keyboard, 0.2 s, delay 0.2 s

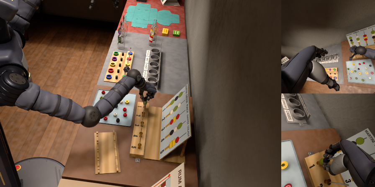R 119 1016 1188, 0 100 0, 85 0 53, 15, tips 14 29 124, 25 59 125, 6 60 125, -10 43 56, -22 42 51. L -121 524 1229, 0 100 0, -94 0 -33, 96, tips 15 12 123, 21 -106 124, 4 -106 125, -13 -107 122, -28 -104 102. Base. Camera 1977, 6 64 77, 100 -9 0

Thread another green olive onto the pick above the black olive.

R> r14 z19 thumb 0 2 0 index -1 -2 0 ring 0 -2 5 little 1 0 3
